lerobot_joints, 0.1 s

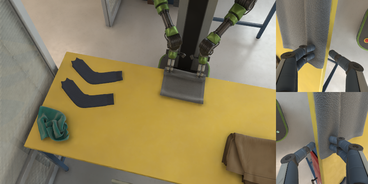R joints -34 -18 87 4 -75 33, 325 -100 814, 54 -1 -84, 84 0 54, 33, tips 0 -25 145, 12 25 147, -12 25 147. L joints -34 -18 86 4 -74 32, 327 98 814, 55 0 -84, -84 0 -55, 34, tips 0 26 145, 12 -25 147, -12 -25 147. Torso joints 829. Base. Camera 1325 -36 2328, -45 -14 -88, -23 97 -3
{"right_j1.pos": -33.6, "right_j2.pos": -18.4, "right_j3.pos": 86.5, "right_j4.pos": 4.1, "right_j5.pos": -74.6, "right_j6.pos": 32.6, "right_grip.pos": 26, "right_thumb_x.pos": 0.0, "right_thumb_y.pos": -25.3, "right_thumb_z.pos": 145.4, "right_index_x.pos": 11.5, "right_index_y.pos": 24.7, "right_index_z.pos": 146.7, "right_middle_x.pos": -11.5, "right_middle_y.pos": 25.1, "right_middle_z.pos": 146.7, "left_j1.pos": -33.7, "left_j2.pos": -18.4, "left_j3.pos": 86.4, "left_j4.pos": 4.0, "left_j5.pos": -73.8, "left_j6.pos": 32.5, "left_grip.pos": 27, "left_thumb_x.pos": 0.0, "left_thumb_y.pos": 25.7, "left_thumb_z.pos": 145.4, "left_index_x.pos": 11.5, "left_index_y.pos": -25.0, "left_index_z.pos": 146.7, "left_middle_x.pos": -11.5, "left_middle_y.pos": -25.4, "left_middle_z.pos": 146.6, "t1.pos": 828.8, "forward.pos": 0.0, "left.pos": 0.0, "turn_left.pos": 0.0}

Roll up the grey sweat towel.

{"right_j1.pos": -39.7, "right_j2.pos": -21.5, "right_j3.pos": 85.8, "right_j4.pos": -0.6, "right_j5.pos": -63.6, "right_j6.pos": 40.3, "right_grip.pos": 26, "right_thumb_x.pos": 0.0, "right_thumb_y.pos": -25.4, "right_thumb_z.pos": 145.3, "right_index_x.pos": 11.5, "right_index_y.pos": 23.5, "right_index_z.pos": 146.4, "right_middle_x.pos": -11.5, "right_middle_y.pos": 24.7, "right_middle_z.pos": 146.7, "left_j1.pos": -39.9, "left_j2.pos": -21.1, "left_j3.pos": 85.6, "left_j4.pos": -0.7, "left_j5.pos": -63.7, "left_j6.pos": 40.3, "left_grip.pos": 26, "left_thumb_x.pos": 0.0, "left_thumb_y.pos": 26.4, "left_thumb_z.pos": 145.4, "left_index_x.pos": 11.5, "left_index_y.pos": -23.4, "left_index_z.pos": 146.2, "left_middle_x.pos": -11.5, "left_middle_y.pos": -23.6, "left_middle_z.pos": 146.3, "t1.pos": 828.6, "forward.pos": 0.0, "left.pos": 0.0, "turn_left.pos": 0.0}
